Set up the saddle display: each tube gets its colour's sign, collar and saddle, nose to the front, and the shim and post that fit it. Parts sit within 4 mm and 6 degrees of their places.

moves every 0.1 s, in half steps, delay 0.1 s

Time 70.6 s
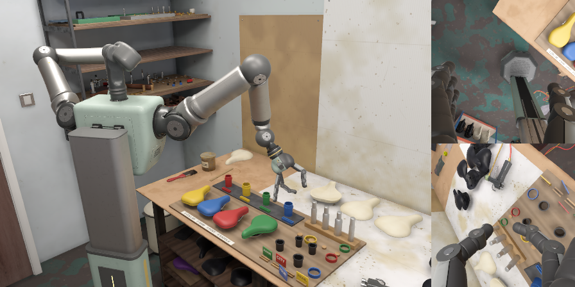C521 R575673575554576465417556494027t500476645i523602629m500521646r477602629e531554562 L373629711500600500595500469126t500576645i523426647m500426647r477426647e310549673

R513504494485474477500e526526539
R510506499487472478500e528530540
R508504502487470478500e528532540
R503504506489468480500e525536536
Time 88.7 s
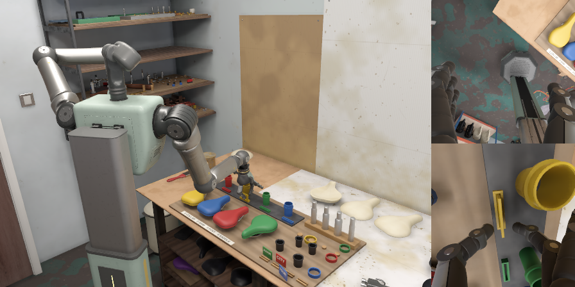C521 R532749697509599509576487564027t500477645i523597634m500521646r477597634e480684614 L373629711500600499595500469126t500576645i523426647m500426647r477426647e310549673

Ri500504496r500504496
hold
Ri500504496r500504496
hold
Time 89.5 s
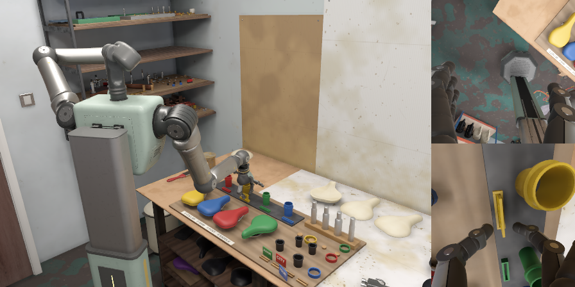C521 R532748697509599509576487564027t500476645i523602629m500521646r477602629e480683614 L373629711500600499595500469126t500576645i523426647m500426647r477426647e310549673

R499466495
R506456474500502500500
R516450442502504504500
R526460413504506505500
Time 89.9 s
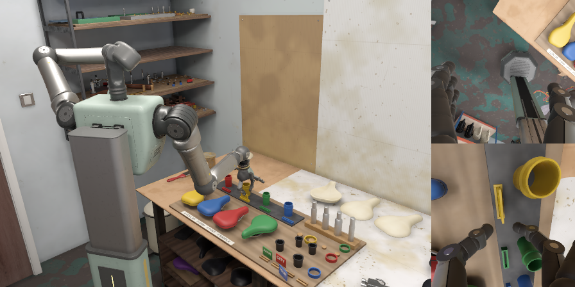C521 R533740693509599509576487563027t500476645i523603629m500521646r477603629e481684612 L373629712500600499595500469126t500576645i523426647m500426647r477426647e310549673

R531478400504506505500
R533492396502506504500
R530498397502506504500
R531500395502506504500
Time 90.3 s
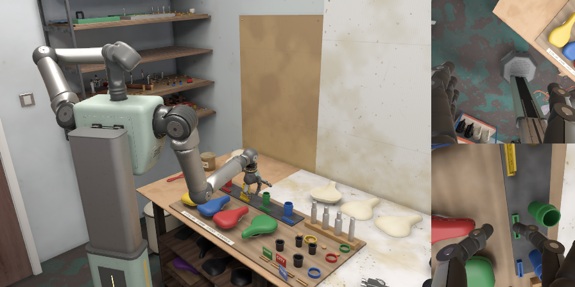C521 R539736672506599512580488559027t500476645i523603629m500522646r477603629e475688601 L373628711500600500595500469126t500576645i523426647m500426647r477426647e310549673

R532500394502506504500
R532498394503504502500
R533498392503506502500
R531500395502506501500
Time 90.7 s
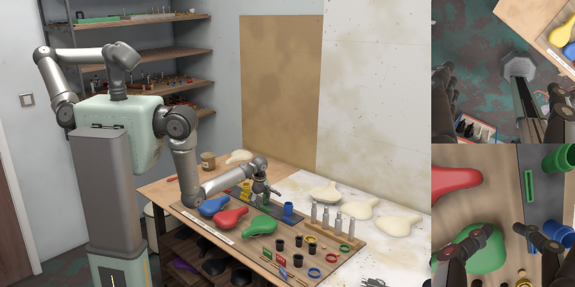C521 R546736651504599515582488556027t500476645i523603629m500522646r477603629e467690595 L373629712500600499595500469126t500576645i523426647m500426647r477426647e310549673

R530500397502506501500
R530498394502506501500
R528498393502506501500
R524500393502506501500
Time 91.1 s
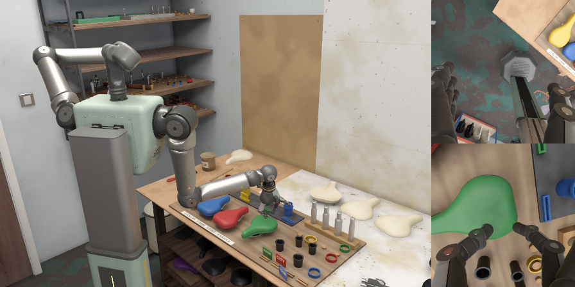C521 R552736628504598518585488552027t500476645i523603629m500522646r477603629e463690597 L373629711500600499595500469126t500576645i523426647m500426647r477426647e310549673

R518500390502506501500
R514498390501506498500
R512498389501506498500
R507498390501506498500
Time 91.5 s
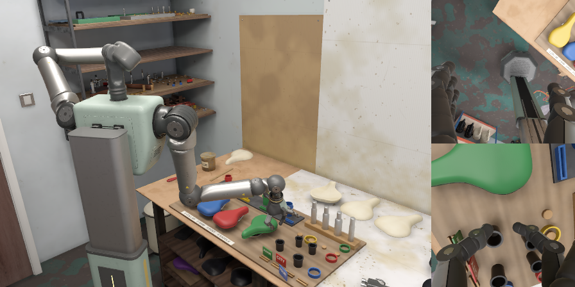C521 R557736602505598520587486547027t500476645i523603629m500522646r477603629e465690599 L373629711500600499595500469126t500576645i523426647m500426647r477426647e310549673

R503500388501506498500
R500500391501506498500
R496500389502506497500
R495500390502506497500
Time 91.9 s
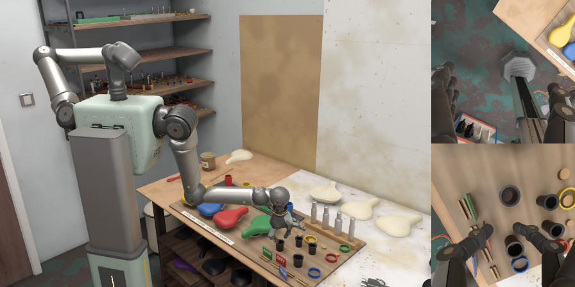C521 R558736578507597522589484543027t500476645i523603629m500522646r477603629e470689600 L373629711500600499595500469126t500576645i523426647m500426647r477426647e310549673

R495502390499506497500
R494504396499506497500
R493506405502506497500
R495510425502506497500
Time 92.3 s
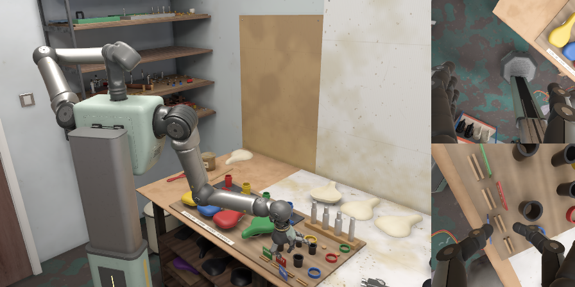C521 R556737555511597523590481538027t500476645i523603629m500522646r477603629e479689597 L373628711500600499595500469126t500576645i523426647m500426647r477426647e310549673

R495516449500506496500
R497514470500504496500
hold
hold
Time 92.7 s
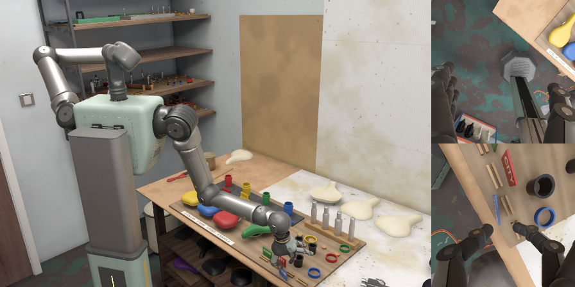C521 R556739545515596525591477535027t500476645i523603629m500522646r477603629e484688595 L373628711500600500595500469126t500576645i523426647m500426647r477426647e310549673

hold
R498502499
R498514499501502503500m500499500
R498528499t500505499i500498502m500493498r500498502
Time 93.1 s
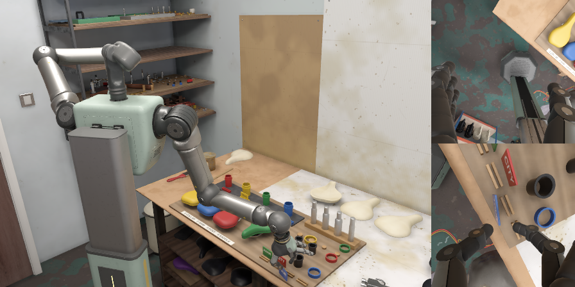C521 R556740545514596524591478535027t500476645i523603629m500521646r477603629e484688595 L373629711500600499595500469126t500576645i523426647m500426647r477426647e310549673

R499536497502500501500t500501500i500500501m500499500r500500501
R498538499t500503499m500497499
R498530499t500508498i500496503m500489497r500496503
R498520499t500501500i500499500m500499500r500499500
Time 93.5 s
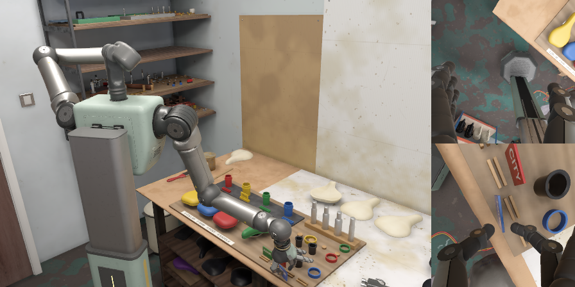C521 R556748545513596525592479534021t500479644i523602630m500518646r477602630e485688594 L373628711500600499595500469126t500576645i523426647m500426647r477426647e310549673

Rt500499501i500503497m500504502r500503497
Ri500502498r500502498
R498500499i500502498m500504501r500502498
Ri500502498r500502498
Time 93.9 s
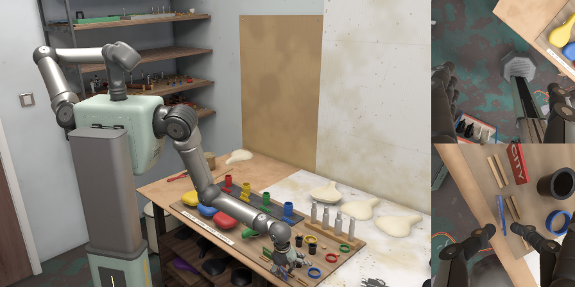C521 R556750545513596525592478534021t500480645i523597634m500519647r477597634e485688594 L373628711500600499595500469126t500576645i523426647m500426647r477426647e310549673

Ri500506495r500506495
hold
Rt500503500m500496500
Rt500505500m500495500
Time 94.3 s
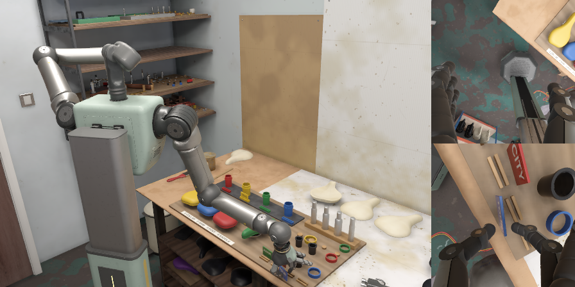C521 R556750545513596525592478534022t500480645i523601631m500519647r477601631e485688594 L373628711500600499595500469126t500576645i523426647m500426647r477426647e310549673

Rm500495500
Rt500505500m500495500
Rt500505500m500495500
Rt500505500m500495500
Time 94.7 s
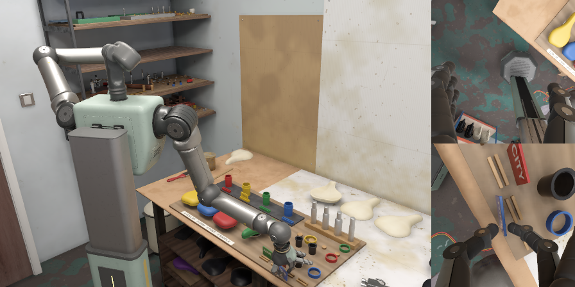C521 R556750545513596525592478534012t500484645i523602629m500514647r477602629e485688594 L373628711500600499595500469126t500576645i523426647m500426647r477426647e310549673

Rt500505500m500495500
Rt500505500m500495500
Rt500505500m500495500
Rt500504498m500493497
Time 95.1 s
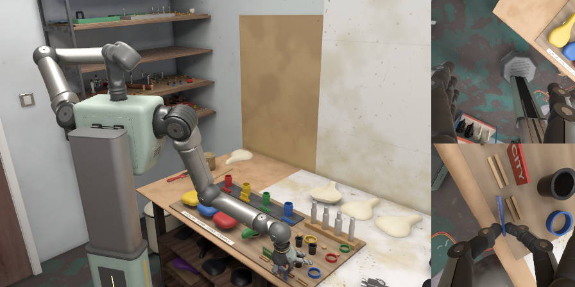C521 R556750545513596525592479534001t500490645i523602629m500509647r477602629e485688594 L373628711500600499595500469126t500576645i523426647m500426647r477426647e310549673

Rt500514493i500497502m500477487r500497502
Rt500522486i500494505m500465475r500494505
Rt500525484i500494505m500463472r500494505
Rt500525485i500494505m500463473r500494505
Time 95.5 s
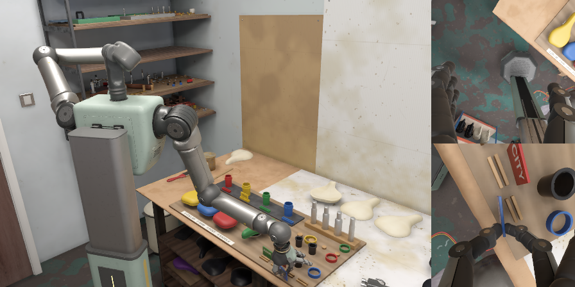C521 R556750545513596525592479534000t500492644i523598633m500507646r477598633e485688594 L373628711500600499595500469126t500576645i523426647m500426647r477426647e310549673

Ri500494505r500494505
Ri500493505r500493505
Ri500494504r500494504
R500486500
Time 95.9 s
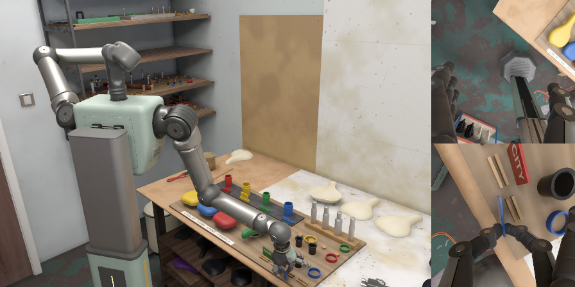C521 R556750545513596525592479534000t500492644i523591639m500507646r477591639e485688594 L373628711500600499595500469126t500576645i523426647m500426647r477426647e310549673

R500464500500498500500i500496502r500496502
R503446515502496501500i500496502r500496502
R509440540503494502500i500496502r500496502
R517446566503494502500i500495502r500495503
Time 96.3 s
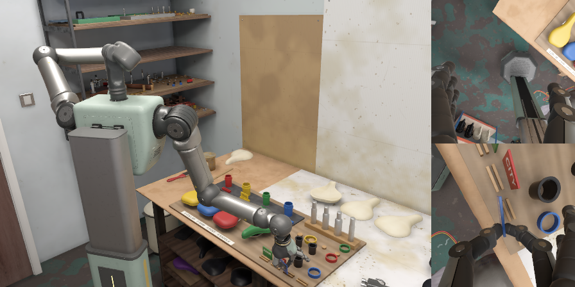C521 R556742548512596526591479536000t500492644i523585642m500507646r477585642e484688594 L373628711500600500595500469126t500576645i523426647m500426647r477426647e310549673

R522464585502492504500
R523482595502492504500i500495502r500496502e484502516
R523492595503492502500e488500516
R523496595505492503500
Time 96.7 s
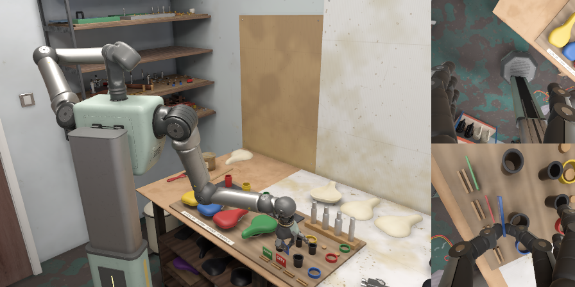C521 R561735567508596527589481541000t500492644i523580644m500507646r477581644e481688598 L373629712500600499595500469126t500576645i523426647m500426647r477426647e310549673

R525498596505492503500
R525498596503492502500
R525498599503492502500i500499501r500499500
R524500598505492503500
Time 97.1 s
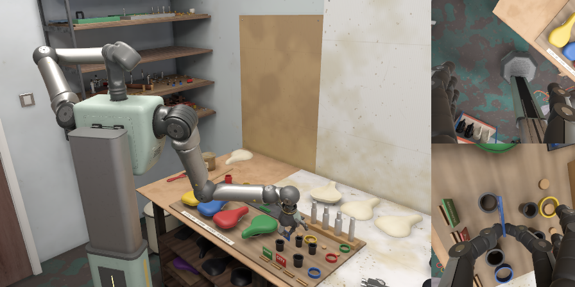C521 R566735586504595530587482545000t500492644i523579644m500507646r477580645e480687602 L373628711500600500595500469126t500576645i523426647m500426647r477426647e310549673

R524500598505492503500
R526498594503494502500
R526498597503494502500
R525502596503492502500
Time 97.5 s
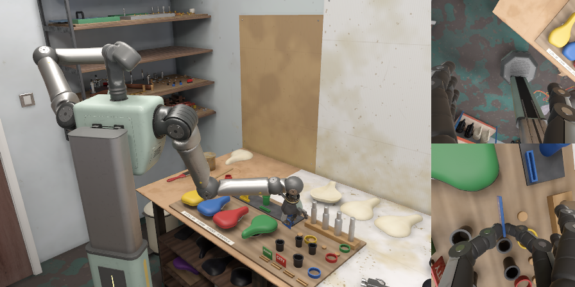C521 R573735611500595532585483550000t500492644i523578645m500507646r477579645e483686606 L373629711500600499595500469126t500576645i523426647m500426647r477426647e310549673

R525506596503492502500
R523510590503492502500
R519516578503492502500
R514522559502492504500
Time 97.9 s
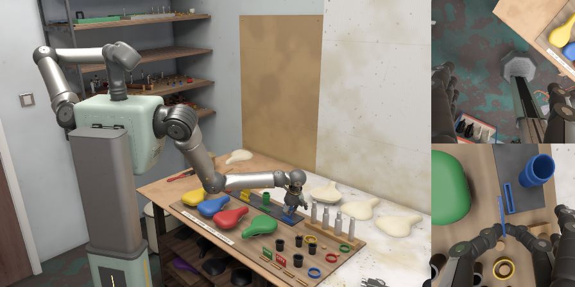C521 R578737632495594534582484555000t500492644i523578645m500507646r477579645e490682610 L373629711500600499595500469126t500576645i523426647m500426647r477426647e310549673

R507526535502492504500
R504522516503494502500
hold
hold
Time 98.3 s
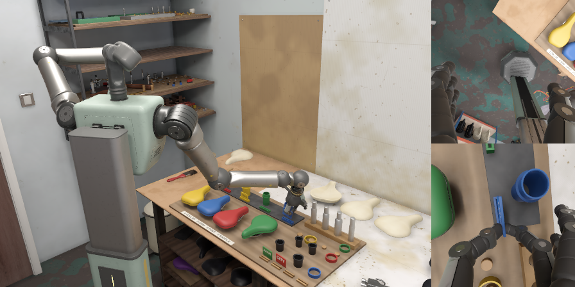C521 R580742639491593535579485559000t500492644i523578645m500507646r477579645e495679613 L373628711500600500595500469126t500576645i523426647m500426647r477426647e310549673

hold
hold
R499500497
R501506498
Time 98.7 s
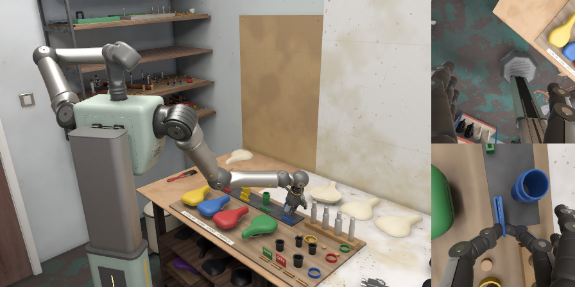C521 R580742639491593535579485559000t500492644i523578645m500507646r477579645e495679613 L373628711500600500595500469126t500576645i523426647m500426647r477426647e310549673

R502508497501500503500
R500508496
R500508496502500501500
R499510497502500501500
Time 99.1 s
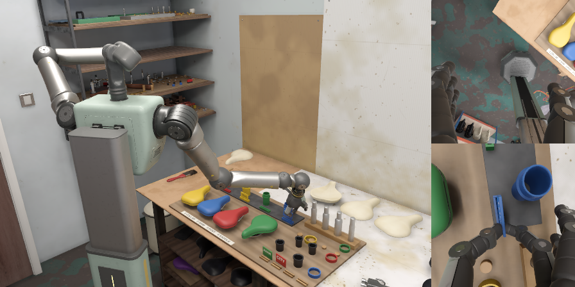C521 R580745639490593536579486559000t500492644i523578645m500507646r477579645e496679613 L373628711500600499595500469126t500576645i523426647m500426647r477426647e310549673

R499508497502500501500
R503504495
R503500495499500497500
R499500497492500493500
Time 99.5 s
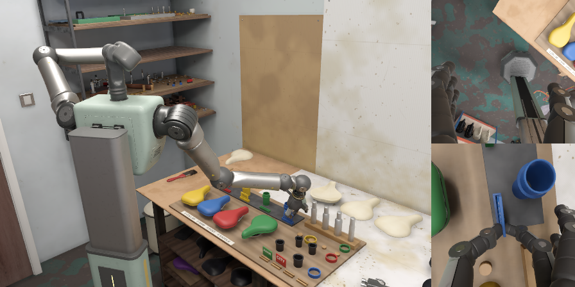C521 R581746638490593536580486559000t500492644i523578645m500507646r477579645e498678613 L373628711500600499595500469126t500576645i523426647m500426647r477426647e310549673

R495500501487500487500
R491500507481500484500
R491502507483500485500
R494508503
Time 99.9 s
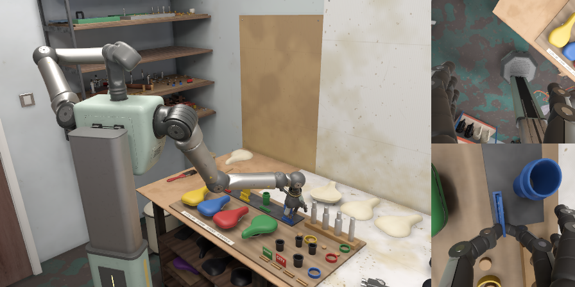C521 R580747639498597526578485561000t500492644i523578645m500507646r477579645e493681610 L373629711500600499595500469126t500576645i523426647m500426647r477426647e310549673

R497508501
hold
R498500499
hold
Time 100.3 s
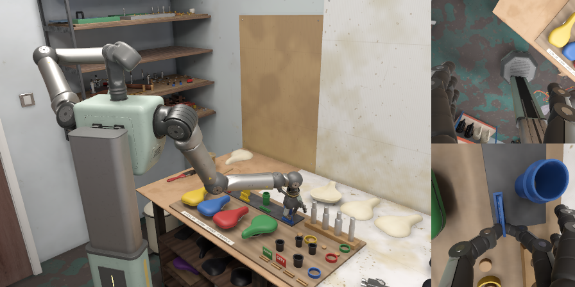C521 R580748639500597524578485561000t500492644i523578645m500507646r477579645e491682609 L373628711500600500595500469126t500576645i523426647m500426647r477426647e310549673

hold
Rt500515492m500475486r500499500
Rt500503499m500495498r500499500
Rt500499500m500501500r500501500
Rr500501500
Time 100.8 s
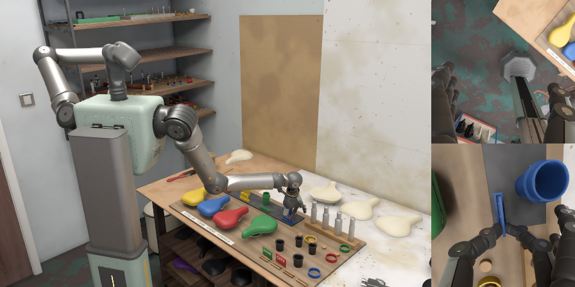C521 R580748639500597524578485561000t500491644i523578645m500508646r477578645e491682609 L373628711500600499595500469126t500576645i523426647m500426647r477426647e310549673

Rt500499499
Rm500500499
Rt500496499m500503499
Rt500491501i500511494m500509500r500511494
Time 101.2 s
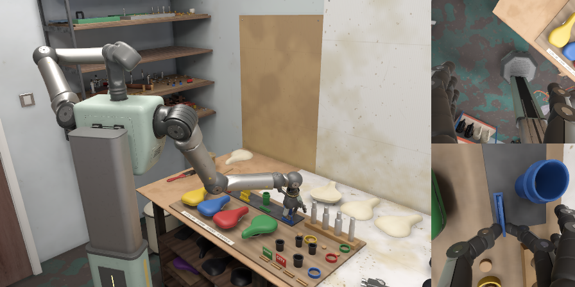C521 R579748639500597524578485561002t500489644i523578645m500510646r477579645e491682609 L373628711500600499595500469126t500576645i523426647m500426647r477426647e310549673

Rt500487501i500514492m500512500r500515491
Rt500490501i500514492m500510501r500516490
Ri500513491r500513491
Ri500511492r500509493
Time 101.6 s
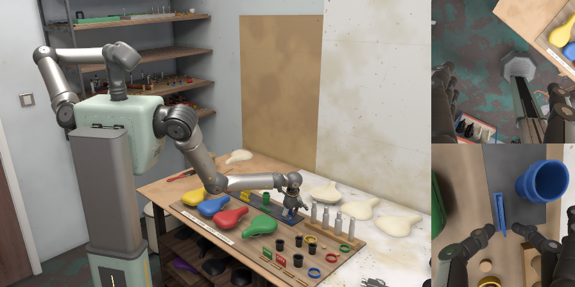C521 R579748639500597524578485561024t500479645i523592637m500521646r477594636e491682609 L373628711500600499595500469126t500576645i523426647m500426647r477426647e310549673

Ri500508493r500506495
hold
hold
Rr500501499
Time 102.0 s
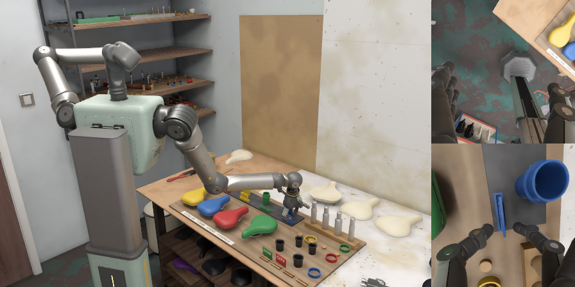C521 R580748639500597524578485561027t500477645i523601630m500522647r477602630e491682609 L373628711500600499595500469126t500576645i523426647m500426647r477426647e310549673

Ri500501499
hold
R500496500
R500490500
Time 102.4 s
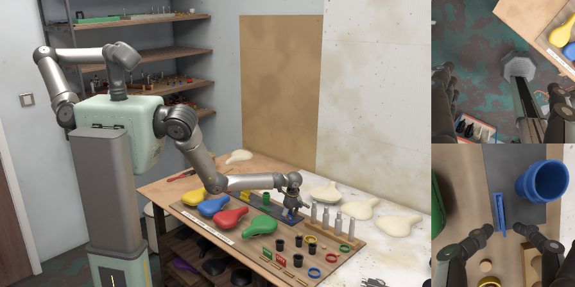C521 R580748639500597524578485561027t500477645i523602629m500522647r477602629e491682609 L373628711500600499595500469126t500576645i523426647m500426647r477426647e310549673

R498482499
R497470498
R489462487
R469466458500502496500
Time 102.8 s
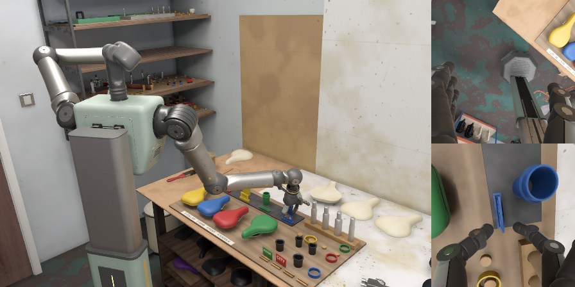C521 R579744639500597524578485561027t500477645i523602629m500522647r477602629e491682609 L373628711500600499595500469126t500576645i523426647m500426647r477426647e310549673

R449474433500502493500
R440486421498502492500
R440494413498502492500
R448500407500504493500
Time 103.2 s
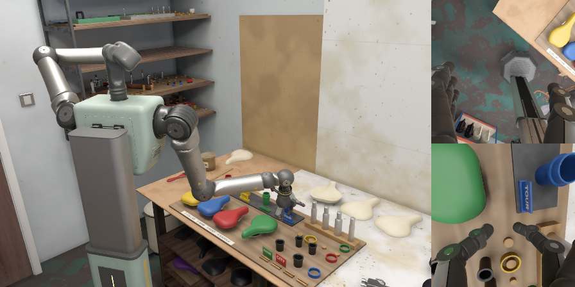C521 R569739625506597523578481560027t500477645i523602629m500522647r477602629e478687604 L373628711500600499595500469126t500576645i523426647m500426647r477426647e310549673

R461500405500504493500
R472500402498502492500
R478500399498502492500
R485500396497502494500
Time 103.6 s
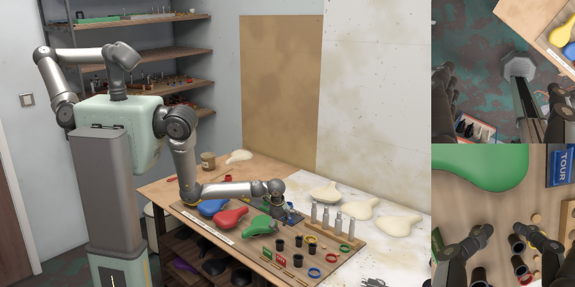C521 R561739603513596523578476558027t500477645i523602629m500522647r477602629e465689604 L373629712500600499595500469126t500576645i523426647m500426647r477426647e310549673

R489500396497504494500
R493500394498504492500
R493500398498502492500
R493500410497502494500
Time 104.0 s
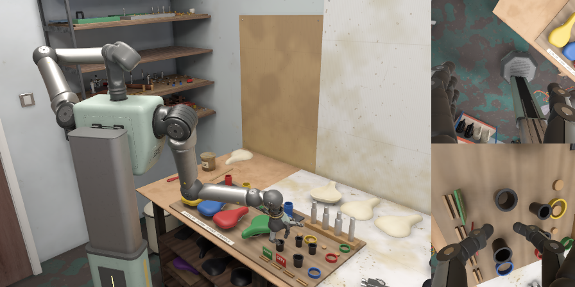C521 R559739581520596522577471557027t500477645i523602629m500522647r477602629e466688608 L373629711500600500595500469126t500576645i523426647m500426647r477426647e310549673

R494500424497504494500
R497500442496504491500
R497500461497502494500
R498498480
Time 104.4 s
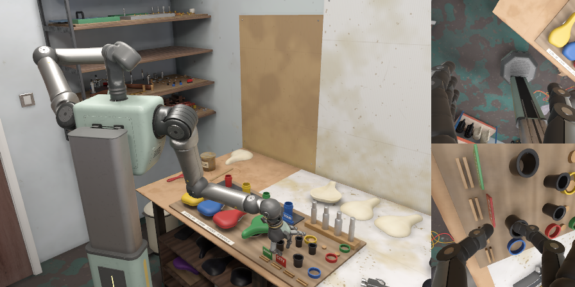C521 R558740566526595520577468555027t500477645i523602629m500522647r477602629e472686610 L373628711500600500595500469126t500576645i523426647m500426647r477426647e310549673

hold
hold
R498500499
hold
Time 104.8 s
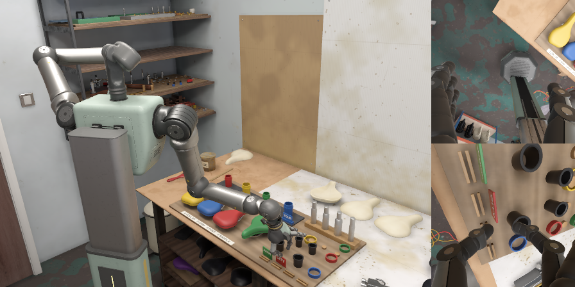C521 R558739565526595519577468556027t500477645i523602629m500522647r477602629e473686610 L373629711500600499595500469126t500576645i523426647m500426647r477426647e310549673

hold
R501500498
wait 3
R499514497t500502500m500497500
R499530497503500499500t500504499i500499501m500494498r500499501
